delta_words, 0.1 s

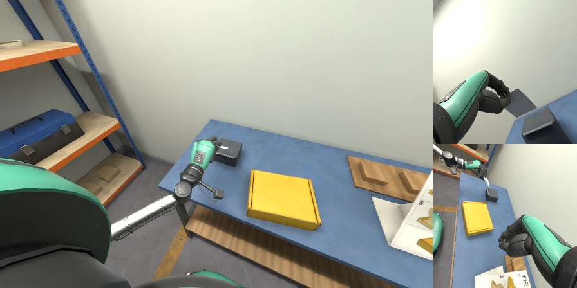R 451 227 173, 0 100 0, -53 0 85, 0, tips 15 41 124, 22 51 126, 4 50 125, -13 51 122, -27 53 109. L -3 413 435, 35 47 81, -17 88 -44, 0, tips 15 -42 123, 23 -53 125, 6 -54 125, -10 -43 56, -22 -42 51. Base. Head 23 41. Camera 614, -1 68 73, 100 1 0

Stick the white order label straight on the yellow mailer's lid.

R right 0t500503499i499496499m500499499r500500500l500501500 L right 0 tipaway 0 open 1t501492498i499505498m500503499r500500500l501500500 B500500500 E499500
